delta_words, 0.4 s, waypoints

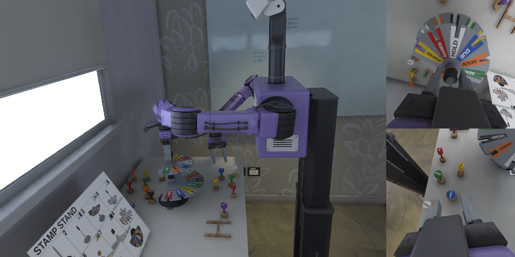R 96 637 1379, 8 75 -65, -99 0 -12, 49. L -142 504 1181, 0 100 0, -2 0 -100, 44. Base. Camera 730, -2 31 95, 100 7 0

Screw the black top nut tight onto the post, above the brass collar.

R right 0 L right 1 ccw 23 close 40 B500500500
